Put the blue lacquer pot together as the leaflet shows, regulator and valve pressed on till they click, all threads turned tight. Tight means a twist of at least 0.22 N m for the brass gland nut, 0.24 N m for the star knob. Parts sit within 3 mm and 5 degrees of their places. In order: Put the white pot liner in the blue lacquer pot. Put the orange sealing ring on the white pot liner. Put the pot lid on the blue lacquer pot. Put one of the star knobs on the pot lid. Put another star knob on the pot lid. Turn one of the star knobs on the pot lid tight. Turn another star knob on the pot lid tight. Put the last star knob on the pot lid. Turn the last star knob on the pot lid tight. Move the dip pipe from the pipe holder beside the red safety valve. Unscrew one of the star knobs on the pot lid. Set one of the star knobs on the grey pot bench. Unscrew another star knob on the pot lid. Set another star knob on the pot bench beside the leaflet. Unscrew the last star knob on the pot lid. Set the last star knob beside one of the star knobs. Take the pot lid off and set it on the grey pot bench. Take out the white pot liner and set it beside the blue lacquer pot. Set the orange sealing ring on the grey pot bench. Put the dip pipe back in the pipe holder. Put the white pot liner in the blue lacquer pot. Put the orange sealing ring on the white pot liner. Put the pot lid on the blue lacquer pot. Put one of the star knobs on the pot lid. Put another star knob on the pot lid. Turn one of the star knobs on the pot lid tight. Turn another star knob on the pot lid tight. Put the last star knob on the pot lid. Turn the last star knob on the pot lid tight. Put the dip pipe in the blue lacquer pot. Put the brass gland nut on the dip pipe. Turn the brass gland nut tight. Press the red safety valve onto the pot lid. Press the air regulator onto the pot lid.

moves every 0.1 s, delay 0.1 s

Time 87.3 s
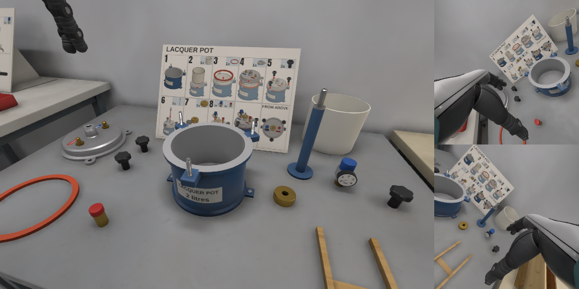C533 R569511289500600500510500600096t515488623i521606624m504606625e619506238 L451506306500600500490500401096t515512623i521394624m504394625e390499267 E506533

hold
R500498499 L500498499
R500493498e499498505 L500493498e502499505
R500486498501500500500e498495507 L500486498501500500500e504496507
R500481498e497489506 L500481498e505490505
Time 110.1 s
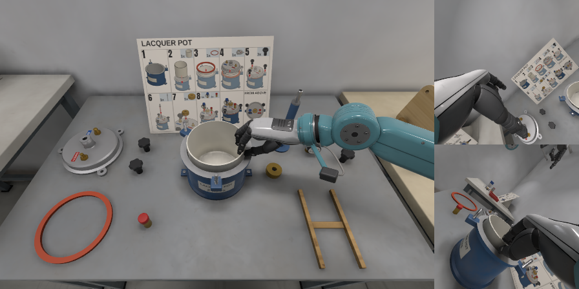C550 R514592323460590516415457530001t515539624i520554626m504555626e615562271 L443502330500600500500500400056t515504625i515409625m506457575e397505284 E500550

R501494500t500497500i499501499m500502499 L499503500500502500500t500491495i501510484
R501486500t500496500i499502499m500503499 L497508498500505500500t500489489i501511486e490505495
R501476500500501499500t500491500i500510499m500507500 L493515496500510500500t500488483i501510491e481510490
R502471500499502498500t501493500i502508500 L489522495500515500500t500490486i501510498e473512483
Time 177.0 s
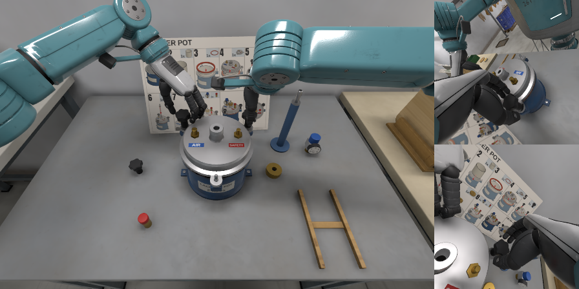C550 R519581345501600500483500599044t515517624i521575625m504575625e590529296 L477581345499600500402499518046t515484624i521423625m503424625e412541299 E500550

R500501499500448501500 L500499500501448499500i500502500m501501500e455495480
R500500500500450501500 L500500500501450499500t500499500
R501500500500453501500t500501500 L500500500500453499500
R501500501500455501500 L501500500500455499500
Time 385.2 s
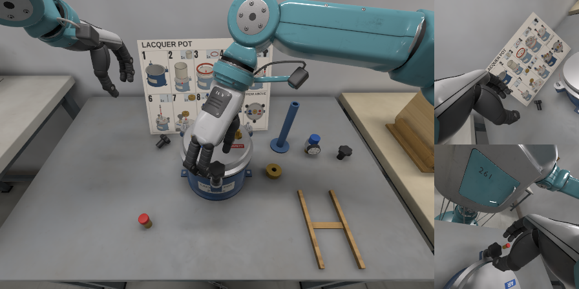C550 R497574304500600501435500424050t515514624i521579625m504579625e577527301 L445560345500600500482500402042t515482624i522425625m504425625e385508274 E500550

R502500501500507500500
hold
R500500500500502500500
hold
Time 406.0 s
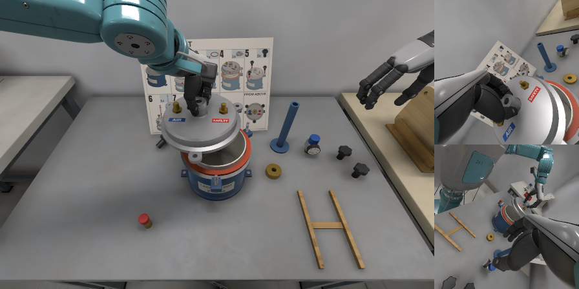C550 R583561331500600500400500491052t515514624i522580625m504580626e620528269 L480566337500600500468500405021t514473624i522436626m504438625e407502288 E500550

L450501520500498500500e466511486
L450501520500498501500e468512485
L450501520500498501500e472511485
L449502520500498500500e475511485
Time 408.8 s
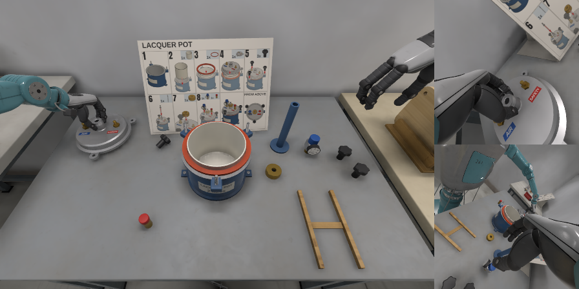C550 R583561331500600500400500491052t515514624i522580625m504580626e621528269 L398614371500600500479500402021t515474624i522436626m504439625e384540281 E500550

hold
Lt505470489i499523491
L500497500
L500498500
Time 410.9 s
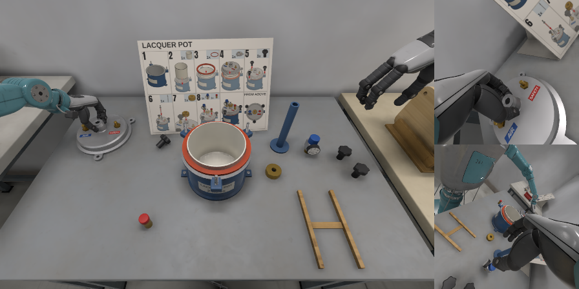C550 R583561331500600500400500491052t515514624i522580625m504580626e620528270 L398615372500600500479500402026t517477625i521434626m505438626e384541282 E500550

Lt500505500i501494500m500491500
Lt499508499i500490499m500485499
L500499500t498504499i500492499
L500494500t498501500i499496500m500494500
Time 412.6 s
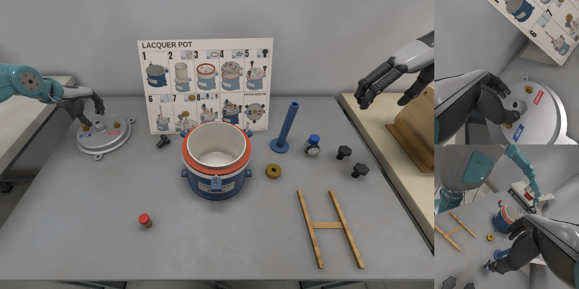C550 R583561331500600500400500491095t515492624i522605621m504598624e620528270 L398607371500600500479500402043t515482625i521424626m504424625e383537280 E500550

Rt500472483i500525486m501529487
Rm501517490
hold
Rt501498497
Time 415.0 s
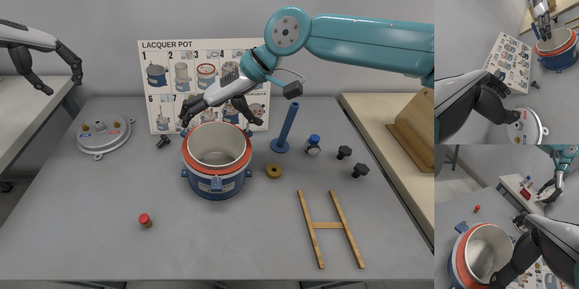C550 R498579331500600499400500500096t516464606i522630607m504630608e584529298 L412560346500600500429500430043t515482625i521424626m504424625e372523264 E500550

R497501500
R500500500
hold
hold
Rt500501501i500499501
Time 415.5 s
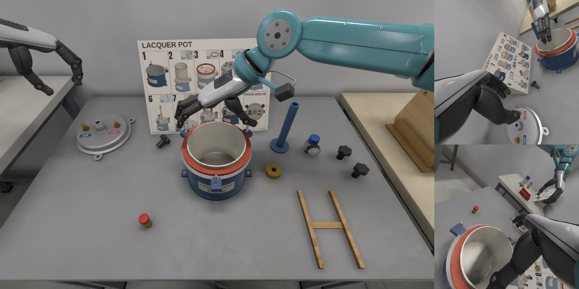C550 R497580331500600500400500500096t516464606i522630607m504630608e584529299 L412560346500600500429500430043t515482625i521424626m504424625e372524264 E500550

R500502500t500506506i500493506m500494505
R500504500t500512510i500488510m500488510
R500505499i500487510m500488510
R500505499t500509506i500487509m500488509
R500505499t500506504i500487508m500487508
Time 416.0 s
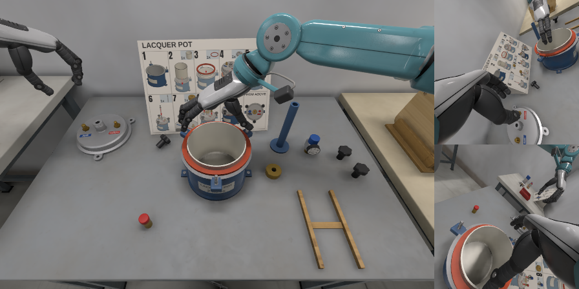C550 R497582331500600500400500500096t516475616i522616618m505617619e584530299 L412560346500600500429500430043t515482625i521424626m504424625e372524264 E500550

R500505500i500493504m500494504
R500505500t500504502i500494503m500494503
R500506500t500504502m500497501
R500506499t500507504
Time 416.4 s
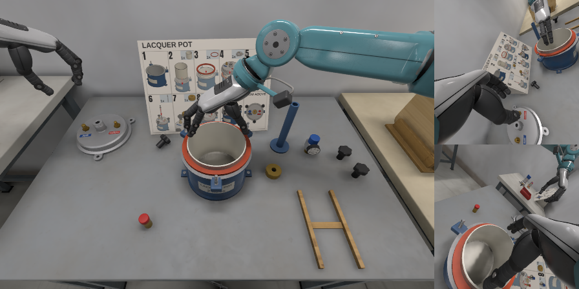C550 R497583331500600500400500500096t516481619i521606624m505609624e584531299 L412560346500600500429500430043t515482625i521424626m504424625e372524264 E500550

R500505499t500500499i500498501
R501505500t500501501i500501500
R500507500t500503502
R500511500
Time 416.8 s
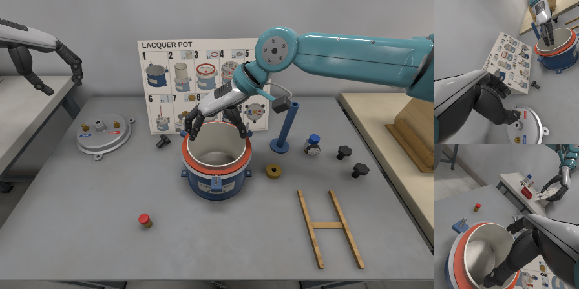C550 R498586330500600500400500500096t515483621i521605624m505607625e584532299 L412560346500600500429500430043t515482625i521424626m504424625e372524264 E500550

R500515500
R500516500
R500516500e500504500
R500516500
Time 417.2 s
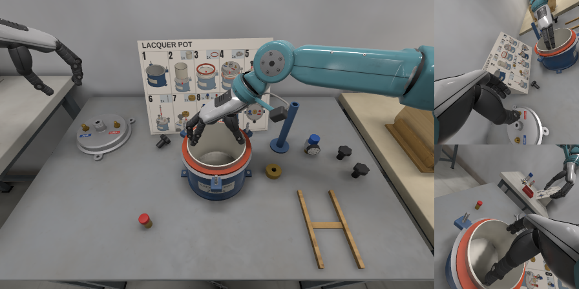C550 R497593330500600500400500500096t516487623i521605624m505607625e584535299 L412560346500600500429500430043t515482625i521424626m504424625e372524264 E500550

R500514500
R500511500t499499500
Rm499502500
Rt499498499
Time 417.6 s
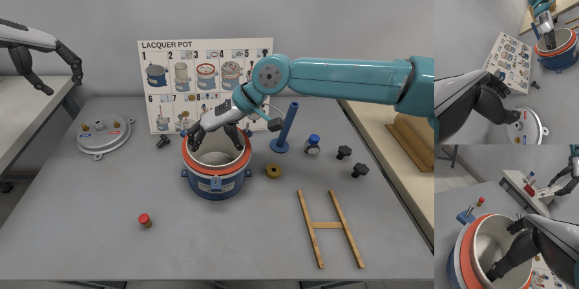C550 R498597330500600500400500500096t515488623i521605624m505605625e584537299 L412560346500600500429500430043t515482625i521424626m504424625e372524264 E500550

Rm498503500
Rt500496498i500503499m498505499
Rt500489494i500510495m498511495
R500501500t500487492i500511494m498514493
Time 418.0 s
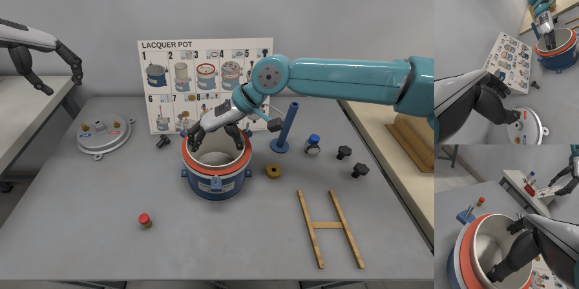C550 R497596330500600500400500500096t515488623i521606624m504606625e583537299 L412560346500600500429500430043t515482625i521424626m504424625e372524264 E500550

Rt500485491i500509495m499516492
Rt501483491i500507496m499519492
Rt501481490m499520491
Rt501479489i500506495m498522491
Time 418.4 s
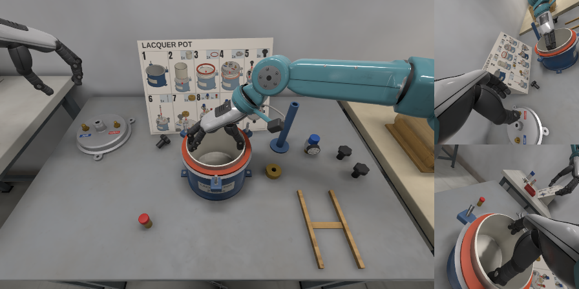C550 R498597330500600500400500500096t514488621i521612621m504605623e584537299 L412560346500600500429500430043t515482625i521424626m504424625e372524264 E500550

Rt500476486i500507494m498524490
Rt501480491i500503497m499515496
Rt501487495i500502499m500511497
Rt501487496m500509498
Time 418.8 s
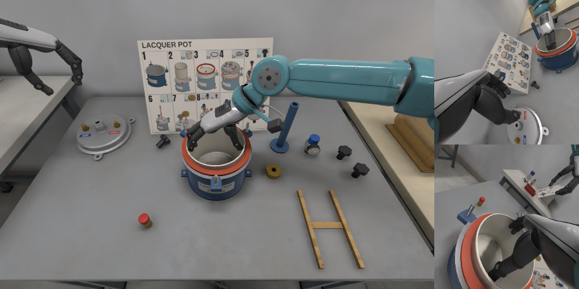C550 R498597330500600500400500500096t515489622i521613619m505605622e584537299 L412560346500600500429500430043t515482625i521424626m504424625e372524264 E500550

Rt501488494i500496501m500506498
Rt501501500i499488504m499503499
R499499500t500509500i499490503m499504499
R500497500t500502499i500498501m499507499
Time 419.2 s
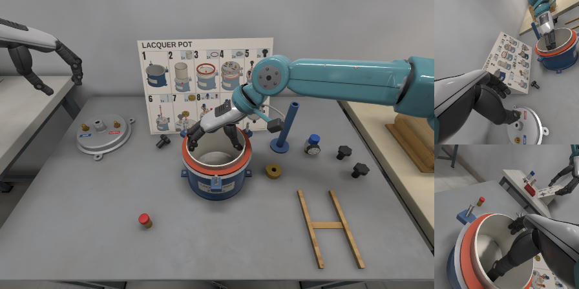C550 R498597330500600500400500500096t516489624i521606622m505604622e584537299 L412560346500600500429500430043t515482625i521424626m504424625e372524264 E500550

R499494500t500491497i501505500m499506502
R499492499t500485496i501511497m499512498
R499493499t500487495i500508497m499513496
Rt500487494m499514494
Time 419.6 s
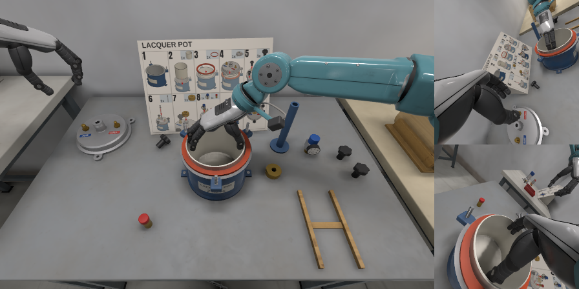C550 R498595330500600500400500500096t515488622i521612621m504607624e584536299 L412560346500600500429500430043t515482625i521424626m504424625e372524264 E500550

Rt501486493m499516494
R500500500t501484492i500502499m499517493
Rt500482491m499518492
Rt500480491i500502499m499519492
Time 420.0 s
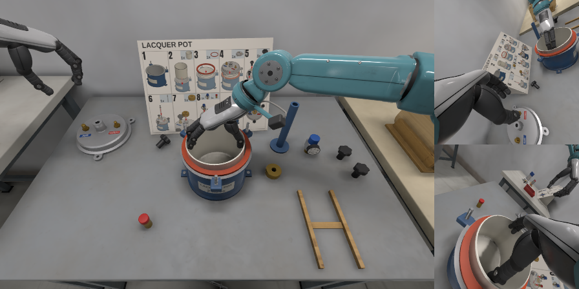C550 R498594330500600500400500500096t514489621i521614620m504608623e584536299 L412560346500600500429500430043t515482625i521424626m504424625e372524264 E500550

R500499500t503478489m499521491
R501498499t499477487i500502498m499522491
R502497498t503473484m498523490
R502496499t503470482m498524489
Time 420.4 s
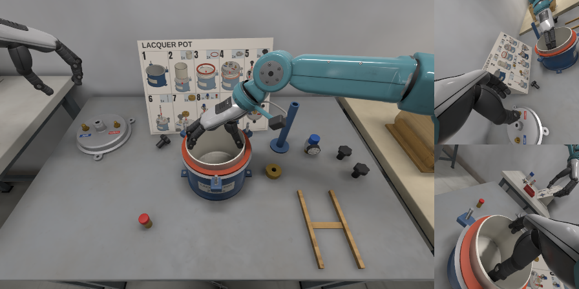C550 R498594329499600500400499500096t512490622i521614619m505609622e585536299 L412560346500600500429500430043t515482625i521424626m504424625e372524264 E500550

R502495500t500468480i500503499m498525489
R501494500t503465477m498526488
R500494500t504466478m498527488
R501494500t502465478i501503499
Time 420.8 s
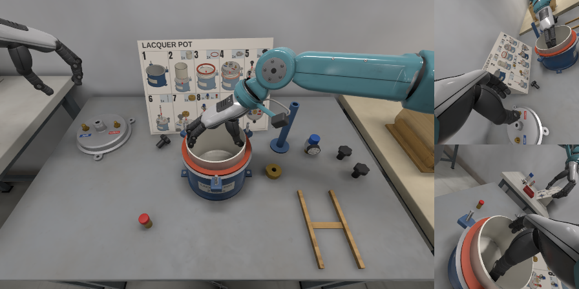C550 R498592329499600500400499500096t511490622i521614619m504609622e585535299 L412560346500600500429500430043t515482625i521424626m504424625e372524264 E500550

R501494500t503465478m498528487
R501494500t504465478i501504499m498529486
R500494500t505464478
R500494500t505465478m498530485
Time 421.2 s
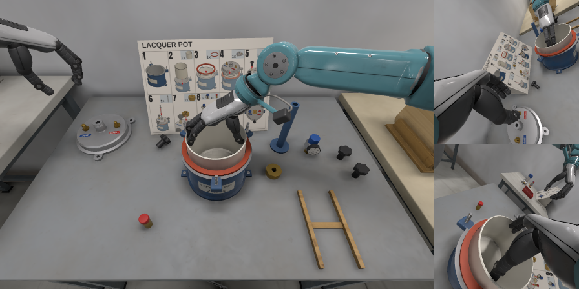C550 R498590329499600500400499500096t511490623i521614619m504611622e585534298 L412560346500600500429500430043t515482625i521424626m504424625e372524264 E500550

R500495500t506465478m498530484
R500497500t507465478i501504498m498531484
Rt508465478m498531483
Rt507465478m498532483
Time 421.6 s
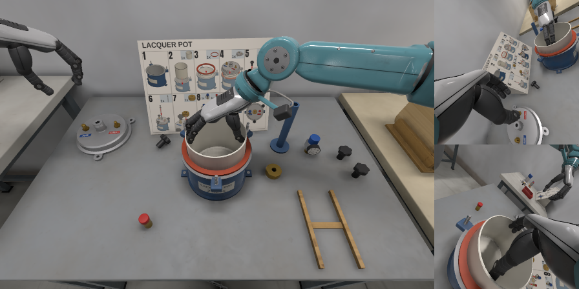C550 R498588329500600500400500500096t513490623i521615619m504611622e585533298 L412560346500600500429500430043t515482625i521424626m504424625e372524264 E500550

Rt508464478i501503498m498532482
Rt507464477m498533481
Rt507464477i501503498
hold
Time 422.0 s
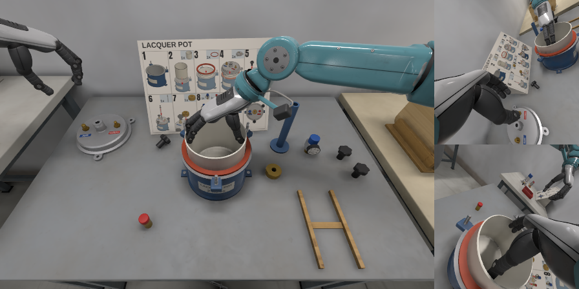C550 R498588329500600500400500500096t516491624i522616618m505612622e585533299 L412560346500600500429500430043t515482625i521424626m504424625e372524264 E500550

Ri500502498
Ri500502499
Rt508463477
Rt503464478i500501500m497532482
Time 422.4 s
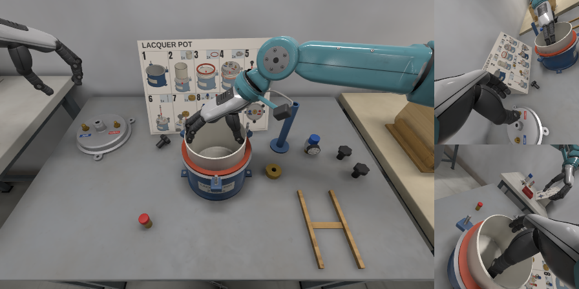C550 R498588329500600500400500500096t517491624i522616618m505612622e585533299 L412560346500600500429500430043t515482625i521424626m504424625e372524264 E500550

Rt503463478
Rt504463478
Rt505464478
Rt503463477i499500500
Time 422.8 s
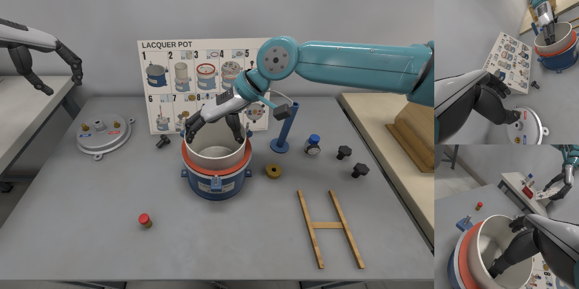C550 R498588329500600500400500500096t516492624i522616618m504613622e585533299 L412560346500600500429500430043t515482625i521424626m504424625e372524264 E500550

Rt504463477
Rt503463477m497531481
Rt506463477i500499501m497531482
Rt506463477
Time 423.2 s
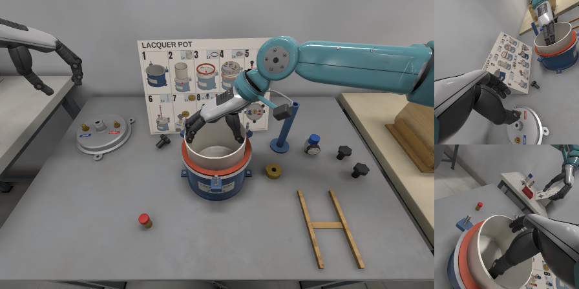C550 R498588329500600500400500500096t514491624i521616618m504612622e585533299 L412560346500600500429500430043t515482625i521424626m504424625e372524264 E500550

Rt507463477m497531482
Rt506463476
Rt506463476
Rt507464477
